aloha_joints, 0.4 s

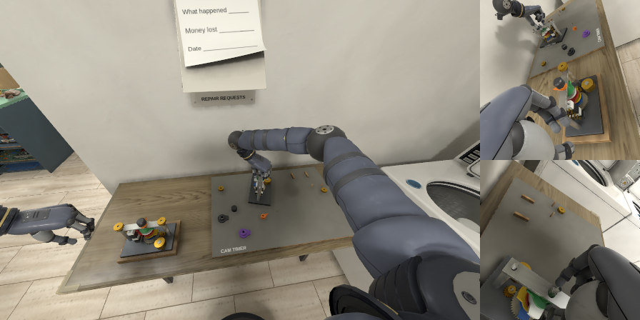R joints 88 27 -111 64 84 -105 156, 578 -300 973, -2 0 -100, -49 -87 1, 16, tips 15 25 125, 15 68 126, 6 44 70, -10 40 62, -21 39 57. L joints 75 74 -82 94 123 -66 -68, 483 329 1044, 1 -7 -100, -20 98 -7, 18, tips 15 -30 124, 24 -63 126, 6 -63 125, -10 -40 66, -21 -39 60. Torso joints 788. Base. Camera 130 -29 1509, 71 -27 -65, -35 -94 0
[1.317, 1.286, -1.430, 1.643, 2.152, -1.144, -1.190, 0.19, 0.015, -0.030, 0.124, 0.024, -0.063, 0.126, 0.006, -0.063, 0.125, -0.010, -0.040, 0.066, -0.021, -0.039, 0.060, 1.544, 0.468, -1.944, 1.122, 1.468, -1.824, 2.721, 0.16, 0.015, 0.025, 0.125, 0.015, 0.068, 0.126, 0.006, 0.044, 0.070, -0.010, 0.040, 0.062, -0.021, 0.039, 0.057, 0.788, 0.000, 0.000, 0.000]

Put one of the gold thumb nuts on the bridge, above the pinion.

[1.317, 1.285, -1.430, 1.642, 2.151, -1.145, -1.190, 0.19, 0.015, -0.030, 0.125, 0.024, -0.064, 0.126, 0.006, -0.064, 0.125, -0.010, -0.040, 0.066, -0.021, -0.039, 0.060, 1.605, 0.492, -1.914, 1.163, 1.481, -1.893, 2.714, 0.16, 0.015, 0.026, 0.125, 0.015, 0.069, 0.126, 0.006, 0.043, 0.073, -0.010, 0.040, 0.065, -0.021, 0.039, 0.059, 0.788, 0.000, 0.000, 0.000]
